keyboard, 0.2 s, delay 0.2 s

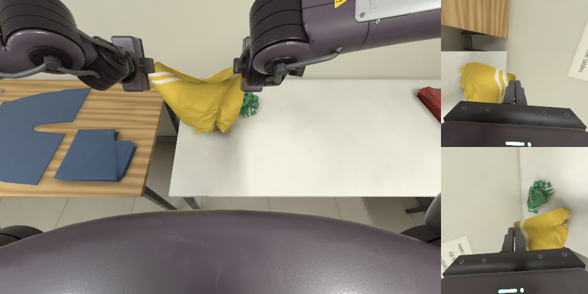R 76 294 434, 0 56 83, 0 83 -56, 3. L -204 294 435, 1 56 83, 0 -83 56, 2. Base. Head 0 60. Camera 1524, 0 87 50, 100 0 0

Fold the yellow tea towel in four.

R> z2 L> z3
